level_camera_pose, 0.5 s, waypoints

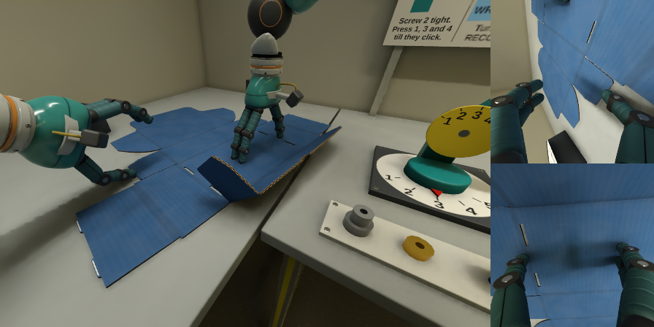R 37 208 386, -1 100 0, -69 -1 -72, 126, tips 0 -76 145, 12 74 147, -12 74 147. L -204 167 302, 29 58 76, -21 81 -54, 88, tips 0 53 145, 12 -52 147, -12 -52 147. Base. Head -46 35. Camera 1044, 0 57 82, 100 0 0
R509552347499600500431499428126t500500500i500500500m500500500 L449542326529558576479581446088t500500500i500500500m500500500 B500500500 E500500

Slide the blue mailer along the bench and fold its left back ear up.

R510555345501600499431500428118t500511504i500497501m500499500 L450542327529558576479582446096t500508499
